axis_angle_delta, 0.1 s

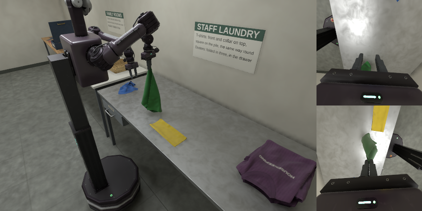R 457 -72 1215, 0 0 -100, -97 -25 0, 2. L 466 208 1053, 3 -18 -98, 100 6 2, 37. Base. Camera -227 -1152 1693, 48 69 -54, 81 -59 -4

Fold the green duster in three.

right position: 0.3 0.0 0.1; rotation: 0.00 -0.03 1.00 6.2; gripper: 0.4
left position: -0.8 -0.9 -0.5; rotation: -0.90 -0.16 0.40 5.0
base: 0.0 0.0 0.0
